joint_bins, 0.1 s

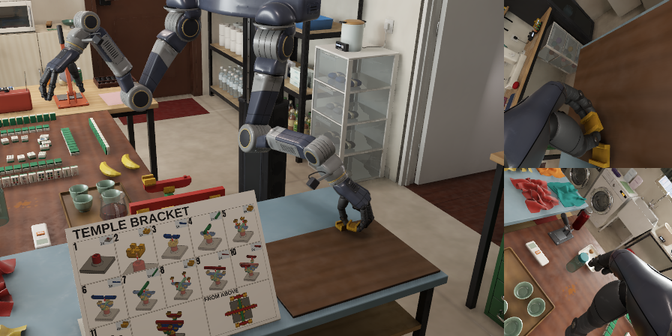R joints 11 45 4 104 7 -113 -11, 521 -280 319, 0 0 -100, 100 0 0, 96, tips 15 -12 123, 21 106 124, 4 106 125, -13 107 122, -28 104 102. L joints 9 13 68 93 -35 -67 24, 163 599 47, -15 -3 -99, 20 -98 0, 25, tips 15 -26 124, 23 -66 125, 6 -66 125, -10 -42 56, -22 -41 51. Torso joints 687. Base. Camera 1340 1281 837, -67 -61 -42, -68 73 1

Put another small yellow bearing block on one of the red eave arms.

128 128 128 128 128 128 128 255 128 128 128 128 128 128 128 128 128 128 128 128 128 128 128 115 122 125 137 129 117 136 28 128 128 128 128 128 128 128 128 128 128 128 128 128 128 128 128 128 128 128
